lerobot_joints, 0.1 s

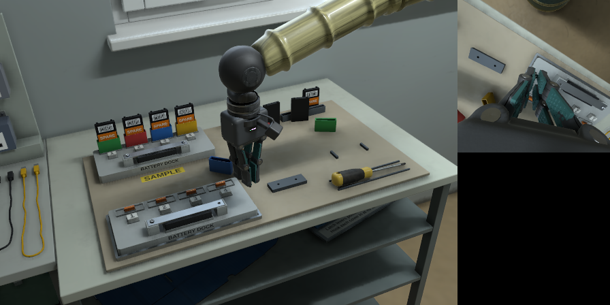R joints 115 29 65 109 108 72 -102, 674 -16 109, 0 0 -100, 10 99 0, 8. Torso joints 500. Base. Camera 71 503 667, 66 -52 -54, -64 -76 -5
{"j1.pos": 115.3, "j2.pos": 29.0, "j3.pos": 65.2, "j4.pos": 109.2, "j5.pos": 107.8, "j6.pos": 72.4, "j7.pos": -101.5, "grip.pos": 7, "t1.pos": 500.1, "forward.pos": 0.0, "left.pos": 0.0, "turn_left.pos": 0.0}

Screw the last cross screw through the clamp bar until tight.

{"j1.pos": 113.8, "j2.pos": 27.2, "j3.pos": 67.4, "j4.pos": 107.4, "j5.pos": 107.5, "j6.pos": 73.8, "j7.pos": -117.1, "grip.pos": 0, "t1.pos": 500.1, "forward.pos": 0.0, "left.pos": 0.0, "turn_left.pos": 0.0}
